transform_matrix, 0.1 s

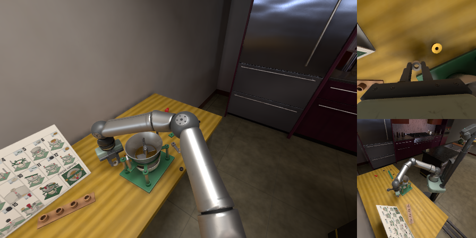R 559 313 44, 0 0 -100, 36 -93 0, 24. Base. Camera 15 127 704, 75 -21 -62, -26 -96 0
matrix: 0.933 0.360 0.002 0.559 0.360 -0.933 -0.001 0.313 0.001 0.001 -1.000 0.044; gripper: 0.024
base: 0.000 0.000 0.000

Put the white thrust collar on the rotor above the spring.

matrix: 0.933 0.359 0.001 0.559 0.359 -0.933 -0.001 0.313 0.001 0.002 -1.000 0.098; gripper: 0.001
